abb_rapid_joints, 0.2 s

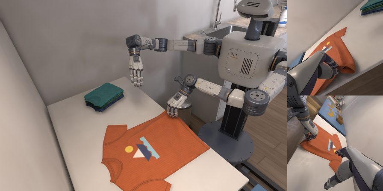R joints 84 66 -60 81 105 -78 -46, 590 -393 1013, 17 -4 -98, 53 85 6, 96, tips 15 -12 123, 21 106 124, 4 106 125, -13 107 122, -28 104 102. L joints 79 -4 -90 87 35 -82 82, 538 -182 833, 12 -3 -99, -97 21 -12, 0, tips 16 -42 125, 22 -54 127, 6 -52 126, -12 -47 122, -28 -49 109. Torso joints 583. Base. Camera 1179 300 1567, -54 -60 -59, -70 71 -8
T_ROB_R: MoveAbsJ [83.5,66.2,-59.9,81.4,105.3,-78.0,-45.7], vmax, fine, tool0;
T_ROB_R: g_MoveTo 96.0;
T_ROB_R: Set_thumb [15.0,-12.1,123.1];
T_ROB_R: Set_index [21.1,105.7,124.2];
T_ROB_R: Set_middle [4.0,106.4,125.3];
T_ROB_R: Set_ring [-12.5,106.7,121.6];
T_ROB_R: Set_little [-28.1,104.4,102.2];
T_ROB_L: MoveAbsJ [78.7,-4.1,-90.1,86.7,35.2,-82.1,81.9], vmax, fine, tool0;
T_ROB_L: g_MoveTo 0.0;
T_ROB_L: Set_thumb [15.7,-42.2,124.6];
T_ROB_L: Set_index [22.0,-54.5,126.8];
T_ROB_L: Set_middle [5.9,-52.1,125.6];
T_ROB_L: Set_ring [-12.2,-47.1,121.9];
T_ROB_L: Set_little [-27.9,-48.6,108.8];
Set_torso [583.4];
Set_base [0.0,0.0,0.0];

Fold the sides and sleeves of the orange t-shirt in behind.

T_ROB_R: Set_thumb [14.9,-12.0,123.1];
T_ROB_R: Set_index [21.1,105.6,124.3];
T_ROB_R: Set_ring [-12.6,106.7,121.6];
T_ROB_L: MoveAbsJ [78.9,-4.0,-90.2,88.6,34.7,-83.6,82.7], vmax, fine, tool0;
T_ROB_L: Set_thumb [21.1,-83.2,99.9];
T_ROB_L: Set_index [18.3,-27.0,113.5];
T_ROB_L: Set_middle [5.1,-39.9,118.8];
T_ROB_L: Set_ring [-12.2,-47.4,122.0];
T_ROB_L: Set_little [-27.8,-48.6,108.8];
